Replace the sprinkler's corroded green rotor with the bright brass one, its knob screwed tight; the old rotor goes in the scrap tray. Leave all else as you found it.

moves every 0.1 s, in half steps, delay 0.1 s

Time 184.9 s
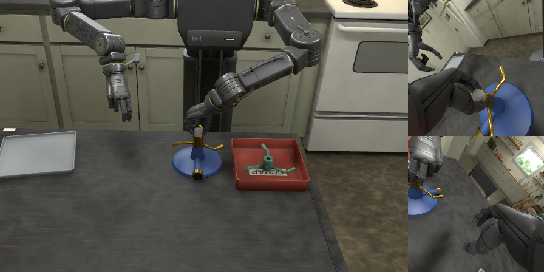C534 R447668527500600500534500406045t512510605i520568605m505569606r492533555l482532550e390616606 L503683529502600500597498476024t513479605i520443605m505442606r492465547l482465543e585621559

L501498502500394502500t500502500i500497500m500498500e513396505
L501496504501410504500t500504500i500497500m500497500
L501496504501420504500t500503500i500499500e459388507
L503498507501422502500t500503500i500499500r500500501l500501501e472440504
L503498507502416500500r500503503l500502504e502508499
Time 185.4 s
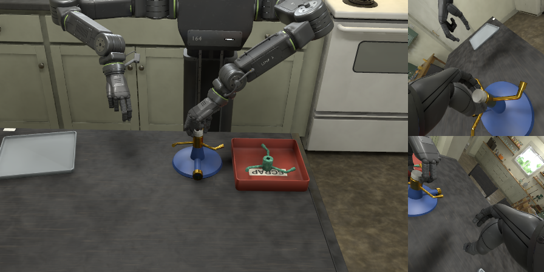C534 R447668527500600500534500406045t512510605i520568605m505569606r492533555l482532550e390616606 L503683529501600500590499543031t513482605i520439605m505438606r492465548l482465543e583600561

L501498502500408502500r500501505l500501503
L501496496497392503500i500499500l501501505
L499496496496378501500t499498500i499500500r500500505l501501505e462540487
L499496498496368501500t499495500i499504500
L498496501498364500500i500504500e402510487
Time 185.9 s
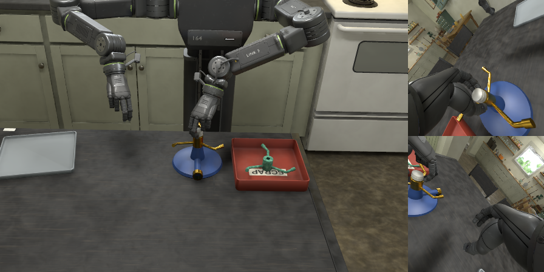C534 R447668527500600500534500406045t512510605i520568605m505569606r492533555l482532550e390616606 L503683529500600501533499594030t513481605i520440605m505438606r492467555l482467550e580609559

L500496502498374500500t500495500i500504500e386476496
L501498502498394500500t500499500i500499500m500502499e390460503
L503498503499426498500t501494499i500502500m500504499r500500499l500500499
L501498502499460498500t502489497i499504499m500507498r500500498l500500498
Lt503485496i499506499m500507498r500500497
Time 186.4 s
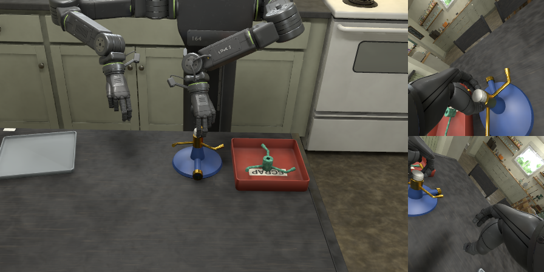C534 R447668527500600500534500406045t512510605i520568605m505569606r492533555l482532550e390616606 L503683529500600500465500594023t511478604i520443605m505442605r492467554l482467549e562605558

L502498500l501500498
Lt503485496i499507498m500505499r500500498l501500498
Lr500500498
L502498500500508500500r500500498l500500498e500488502
L502498500500530500500r500500498l500500498e514476503
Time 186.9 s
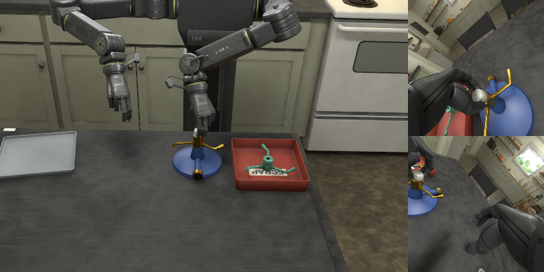C534 R447668527500600500534500406045t512510605i520568605m505569606r492533555l482532550e390616606 L503683529500600500464500593021t511477604i519444605m506444604r492467551l483467547e562604558

L502498500500560500500
L502498500502592500500r500499498l500499498e576496500
L501498502502616500500e613534498
L502498500502630500500
L501500502500632502500
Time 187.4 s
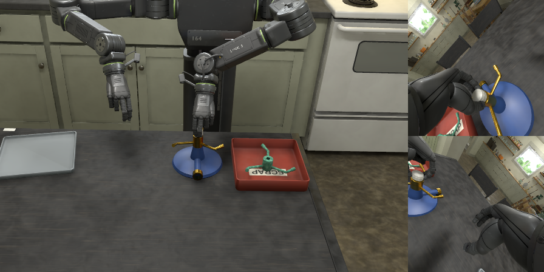C534 R447668527500600500534500406045t512510605i520568605m505569606r492533555l482532550e390616606 L503683529501600501528499596021t512477604i519443605m505444604r492466549l482466544e577605559

L501500502500626502500t501485496r499499499l500499499
L501500506500620502500
L501498502500606502500
L498498500499590504500e510514500
L498498500499578504500t503488496i500508498m500506498r500499499e531574497
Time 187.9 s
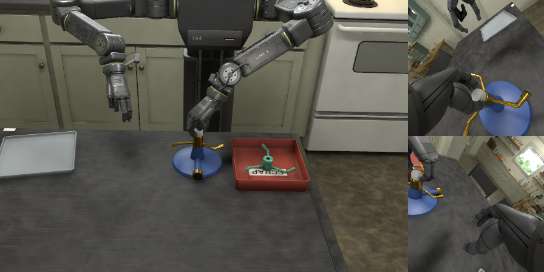C534 R447668527500600500534500406045t512510605i520568605m505569606r492533555l482532550e390616606 L503683529502600500590498543021t511476604i519443605m505443604r491465548l482465543e584601561

L500498502500580502500e540630495
L501498502502600500500t502485496i500506499m500503499
L501498504502612500500
L501498506503610503500
L501498506503590505500
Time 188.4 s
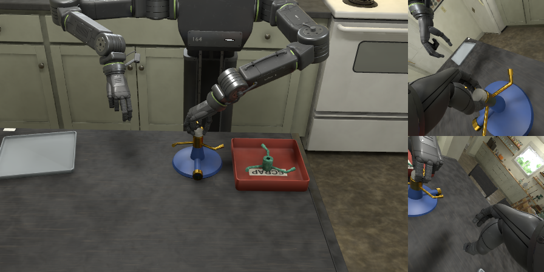C534 R447668527500600500534500406045t512510605i520568605m505569606r492533555l482532550e389616606 L503683528501600499597499475020t512476604i520443605m505444604r491464547l482465543e585624559

L501498506501556502500
hold
hold
hold
hold
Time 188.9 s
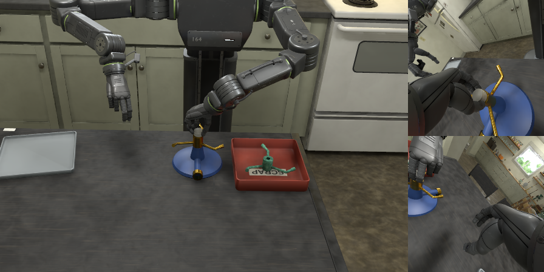C534 R447668527500600500534500406045t512510605i520568605m505569606r492533555l482532550e390616606 L503683528500600500588500452020t512477604i520443605m505444604r491464547l482465543e580627559

L501498506500474498500t500491498i499505499m500503499e516486502
L501498506500444498500t500498500i500501500m500501500
L503498505500408498500t500501500i500499500m500499500
L503498503500388500500i500498500m500498500e550430508
L503500503500384502500t502501500i500497500m500498500
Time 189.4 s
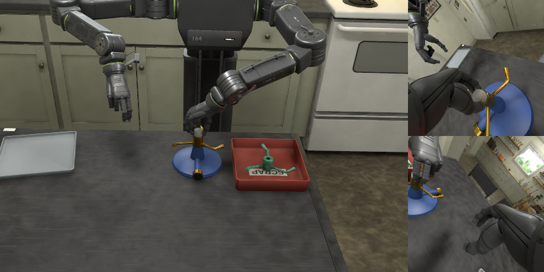C534 R447668528500600500534500406045t512510605i520568605m505569606r492533555l482532550e390616606 L503683528502600500600498495024t511479605i520442605m506442605r491464547l482465543e588621560

L503498505499392504500t501502500i500497500m500498500e503408503
L501498506501398504500t500504500i500496500m500496500
L501498506501394502500t500504500i500497500m500498500r500500501l500500501
L499496504500382502500t501503500i500499500m500499500r500501503l500501503
L498494500498370501500m500499500
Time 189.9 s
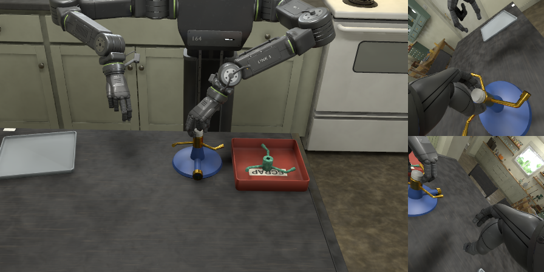C534 R447668527500600500534500406045t512510605i520568605m505569606r492533555l482532550e390616606 L503684530502600502574497568032t512483605i520438605m506439605r492465548l482466544e588609560

L499494498495364503500t501498500i499502500r500502507l501502506e436532485
L499494498496376501500t501495499m500501500r500501506e419516485
L500498500496394501500t501485497i499506499m499506499r500500503l500500502e412484489
L502496500498430500500t500499500i500501500m500501500r500500502l500500501
L504498501498462500500t500497500i500502500m500501500r500500501
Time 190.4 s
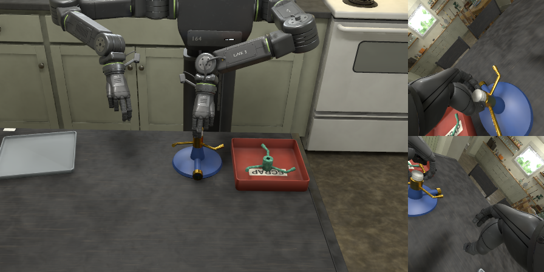C534 R447668527500600500534500406045t512510605i520568605m505569606r492533555l482532550e390616606 L503683529499600500500500600023t512477604i520442605m505441605r492466555l482467549e574611558

Lt501504501i500499501m500500501
Lt501502500i500501500
Li500505500m500504500
Li500506500m500505500
Li500503500m500505500
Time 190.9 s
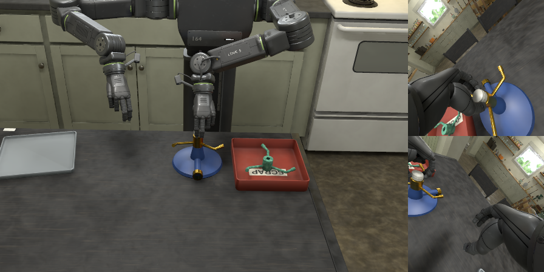C534 R447668527500600500534500406045t512510605i520568605m505569606r492533555l482532550e390616606 L503683529500600500493500600024t513480604i520444606m505444606r492466556l482468550e572611558

Lt501490498i499505498m500504498r500500499
Lt502476492i498512495m500510495r500500498l500499498
Lt504465484i498519493m499516492r500500497l501500498
Lt503471488i498516494m499513494l501500498
Lt502477492i498514496m500510496r500500498l501500498
Lm500511496r500500498l501500498
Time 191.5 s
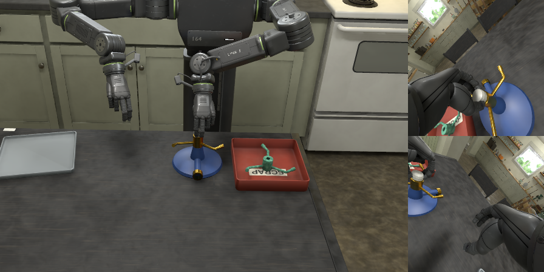C534 R447668527500600500534500406045t512510605i520568605m505569606r492533555l482532550e390616606 L503683529500600500493500600020t512477604i520444605m505445605r492466552l483467547e572611557

Lt503476491m500511495r500500498l500500498
hold
Li498515495r500500498l500500498
L501498502500506500500
L501498502500520500500e508488502
L501498502500538500500r500499498l500499499
L501498502500556500500t504475490
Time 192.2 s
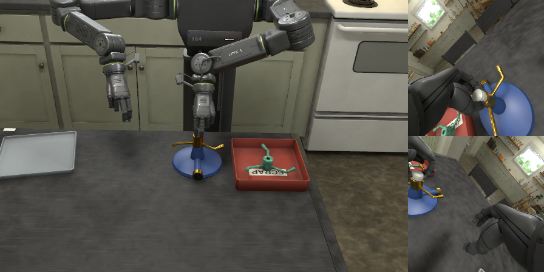C534 R447668527500600500534500406045t512510605i520568605m505569606r492533555l482532550e390616606 L503683529500600500503500600020t512477604i520444605m504445604r492466549l482467544e574609558

L501498502500564500500t504474490m500512495
L501498502500562500500t504473489i498516494r500499499l500499499
L501498502500554500500
L501498502500544500500t503472488
L501498502500538500500i498516494m500513494r499499499l500499500e518488504
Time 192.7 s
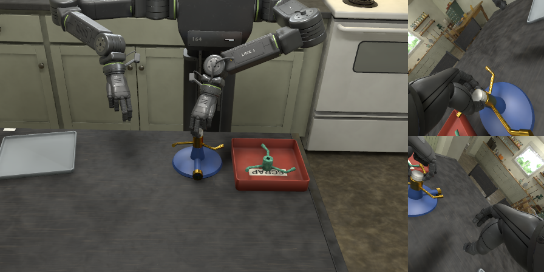C534 R447668527500600500534500406045t512510605i520568605m505569606r492533555l482532550e390616606 L503683529500600500544500590019t513477604i520445605m504445604r492465547l482466543e582608559

L501498502500536500500t503471487
L501498502500534500500t504470487i497517494
L501498502500534500500t504470486m500514494
L501496502500534500500t504469486
L501496502500536500500i498518493
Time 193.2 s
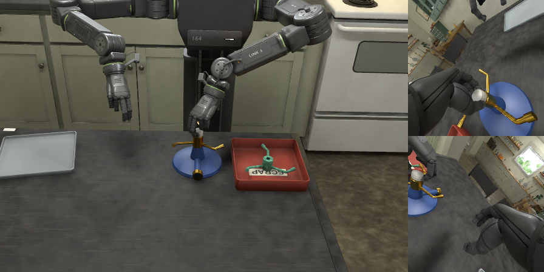C534 R447668527500600500534500406045t512510605i520568605m505569606r492533555l482532550e390616606 L503683529500600500566500575019t513476604i519444605m504445604r491464547l482465543e585606560

L501498502500536500500t504468485i498519493m501515493
L501498502502536500500t504467484
L501498502502534500500
L501498504500534500500
L501498504500534500500e496490501
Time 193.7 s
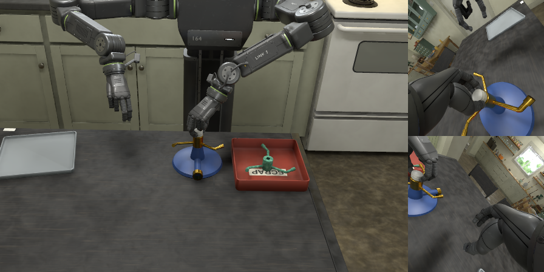C534 R447668527500600500534500406045t512510605i520568605m505569606r492533555l482532550e390616606 L503683529500600500583500556019t512476604i521445605m505445605r491464547l482465543e585602560

L501498504500536500500e502502500
L501498504500536500500t504468485i496518493
L501498504500536500500
L501498504500536500500t504469486m500514494
L503498505500536500500
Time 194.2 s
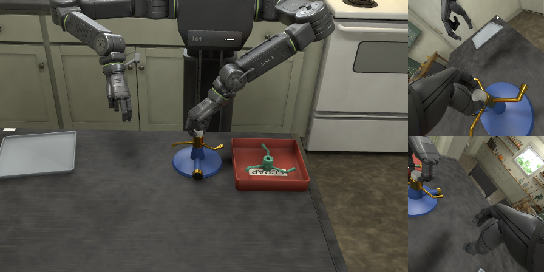C534 R447668527500600500534500406045t512510605i520568605m505569606r492533555l482532550e390616606 L503683529500600500595500533019t512477604i520445605m505445605r491464547l482465543e587606560

L503498505500536500500
L503498505500536500500
L503498505500536500500t503468485m500515493
L503498505498536500500
L503498505498536500500
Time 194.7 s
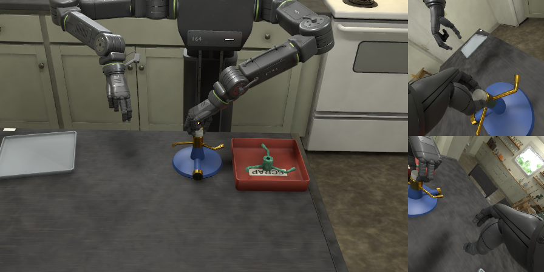C534 R447668527500600500534500406045t512510605i520568605m505569606r492533555l482532550e389616606 L503683528500600500600500507019t515477604i519445605m506445605r491464547l482465543e589616560

L503498505500536500500t501467484
L503498505500534500500
L503498507500526500500
L503498507500520498500t498468485m499514494
L503498507500516498500
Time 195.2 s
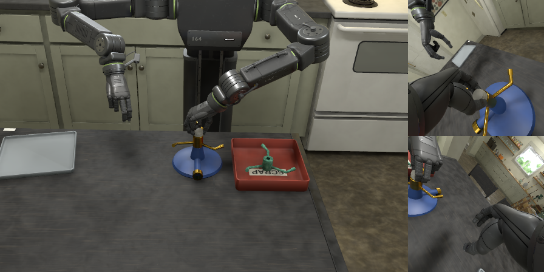C534 R447668527500600500534500406045t512510605i520568605m505569606r492533555l482532550e389616606 L503683528499600500599501486019t517476604i519445605m506446604r491464547l482465543e587621560

L503498507500514498500e486500497
L503498507500512500500t497468484m499513494
L503498505498512500500
L503498505498514500500
L503498505499514498500t496468484
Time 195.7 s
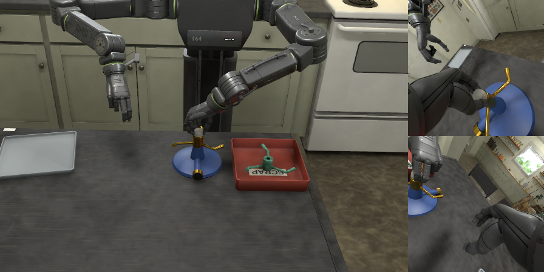C534 R447668527500600500534500406045t512510605i520568605m505569606r492533555l482532550e390616606 L503683528499600500597501477018t517476604i518445605m505446604r491464547l482465543e586622560

L503498505500514498500
L503498505500512498500t495468484
L503498505500512498500
L503498505500516498500t494468484
L503498505500524500500
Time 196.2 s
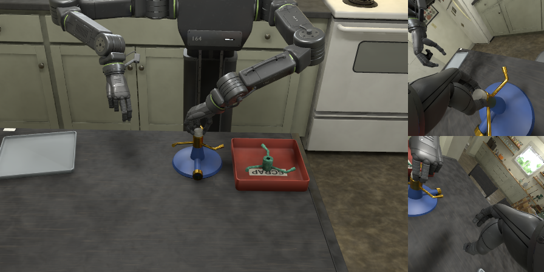C534 R447668527500600500534500406045t512510605i520568605m505569606r492533555l482532550e390616606 L503683528500600500595501469018t517476604i518445605m504446604r491464547l482465543e584623559

L503498505498528500500
L503498505498526500500t493468484m500514494
L503498505499520498500
L501498504500516498500
L501498502500494500500
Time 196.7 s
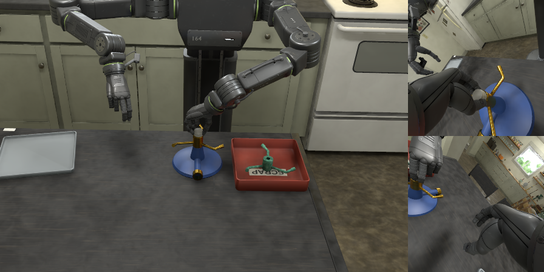C534 R447668527500600500534500406045t512510605i520568605m505569606r492533555l482532550e390616606 L503683529500600500589500454018t517476604i518445605m503446605r491464547l482465543e581625559

Lt491468484
hold
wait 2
Lt495483494i500509497m501507497
Lt501500500i500501500m500501500
Lt500501500i500499500m500499500
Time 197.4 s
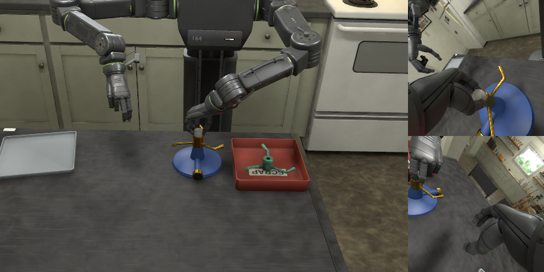C534 R447668527500600500534500406045t512510605i520568605m505569606r492533555l482532550e390616606 L503683529499600500591501459019t516476604i519444605m504446605r491464547l482465543e582625559

Lt499501500i499498500m500498500
Lt498501500m500498500
Lt498502500i500498500m500497500
Lt498503500i500497500m500497500
Li500498500
L501488502t499506500i500494500m500494500r500501502l500500501
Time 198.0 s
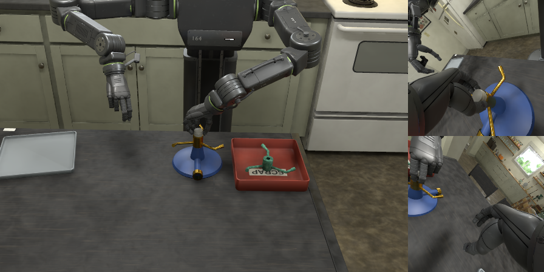C534 R447668527500600500534500406045t512510605i520568605m505569606r492533555l482532550e390616606 L503683529499600500591501459027t515481604i518440605m503442605r491464547l482465543e582625559

L501472502t498510500i501489500m501489500r500502505l501502504
L509448504t498515500i501485500m501485500r500500504l500501503
L519428507t498517500i501483500m501483500r500500503l501502504e520460501
L542424512i501490500m501488500r500500502l500501503e545454509
L572434519e568462518
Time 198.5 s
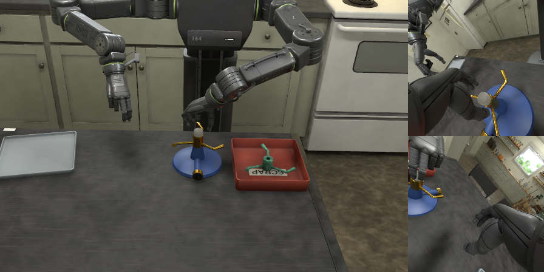C534 R447668527500600500534500406045t512510605i520568605m505569606r492533555l482532550e390616606 L504674529499600500591501459063t513498604i519422606m504423605r491465552l482467547e586619559

L597450523t500502500r500500502e590472529
L611460526l501500501e598482538
L613466527r500500502l501500501e595484543
L609468526e586486545
L595474523e572492542
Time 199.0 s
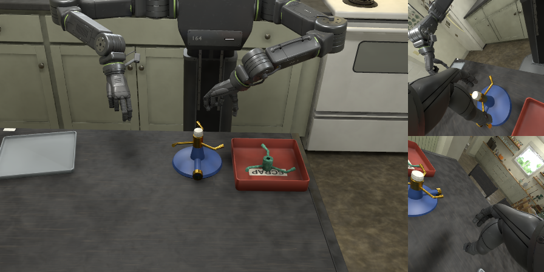C534 R447668527500600500534500406045t512510605i520568605m505569606r492533555l482532550e390616606 L525664534499600499591501459070t513502604i520420606m505419605r491466554l482467549e606614567

L578478518e555492536
L554484513
L531492509
hold
hold
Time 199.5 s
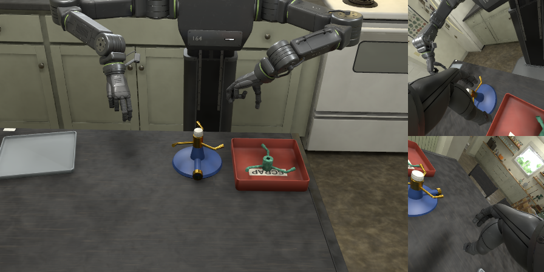C534 R447668527500600500534500406045t512510605i520568605m505569606r492533555l482532550e390616606 L538661537499600500591501459070t513502604i520420606m505419605r491466555l482467550e614613573

hold
hold
hold
hold
hold
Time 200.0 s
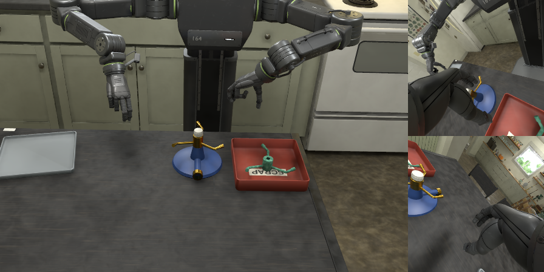C534 R447668527500600500534500406045t512510605i520568605m505569606r492533555l482532550e390616606 L538661537499600500591501459070t513502604i520420606m505419605r491466555l482467550e614613573

hold
hold
hold
hold
hold
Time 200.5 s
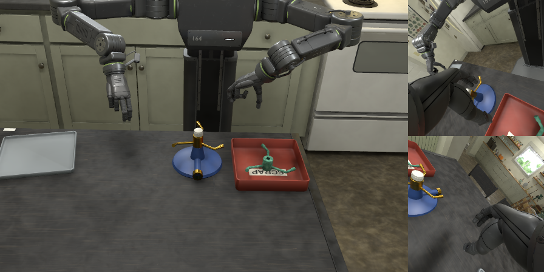C534 R447668527500600500534500406045t512510605i520568605m505569606r492533555l482532550e390616606 L538661537499600500591501459070t513502604i520420606m505419605r491466555l482467550e614613573

done
